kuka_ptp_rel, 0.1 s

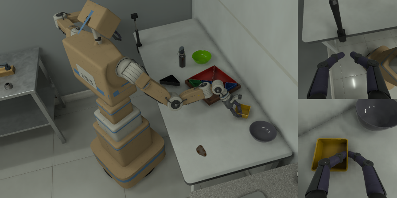R joints 27 31 14 68 24 -72 113, 438 -715 27, 23 -60 -76, -94 -35 0, 0, tips 0 -7 145, 0 6 146. L joints 72 89 -75 116 -48 5 169, 405 395 119, 48 -38 -79, -62 -79 0, 14, tips 0 15 147, 0 -15 147. Torso joints 422. Base. Camera -535 -1168 1290, 40 56 -73, 73 -67 -11

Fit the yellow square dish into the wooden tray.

R: PTP_REL {A1 0.16, A2 0.57, A3 -0.33, A4 1.31, A5 0.47, A6 -1.67, A7 -0.43}
